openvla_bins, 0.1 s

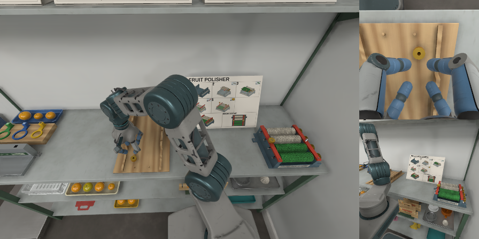R -231 131 739, 0 68 73, -72 -50 47, 44, tips 0 -32 157, 32 0 157, 0 31 157, -31 0 157. Base. Camera 719, 0 -68 -73

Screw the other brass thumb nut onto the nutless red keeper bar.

128 134 130 128 128 128 70 128 128 128 128 128 128 128 128 128 128 128 128 128 128 128
